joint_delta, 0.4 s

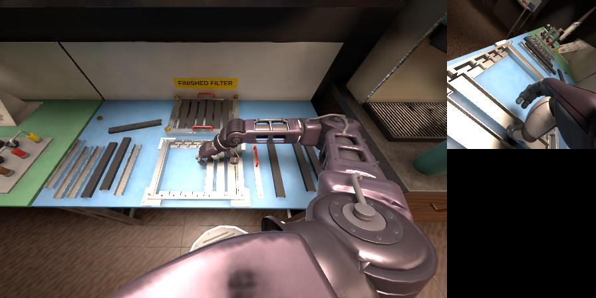R joints 59 52 -82 118 67 -47 -5, 409 -71 53, 2 0 -100, 35 94 1, 36, tips 13 15 104, 20 63 105, 6 64 106, -9 35 53, -18 33 49. Torso joints 666. Base. Head -20 56. Camera 118 -27 575, 53 -19 -83, -34 -94 0

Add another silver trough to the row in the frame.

R501496500499497497504501t500500500i500500500m500499500r500500502l501500501 B514538499 E501500
